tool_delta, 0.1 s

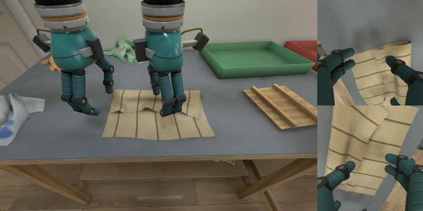R 8 201 222, 1 100 1, 37 0 -93, 53, tips 0 -36 145, 12 34 147, -12 34 147. L -136 202 227, 0 100 0, 29 0 96, 55, tips 0 37 145, 12 -35 147, -12 -35 146. Base. Head 0 45. Camera 265, 0 71 71, 100 0 0

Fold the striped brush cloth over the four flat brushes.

R516515504499500483501t500500500i500500500m500500500 L487497504501501514501t500500500i500500500m500500500 B500500500 E499499
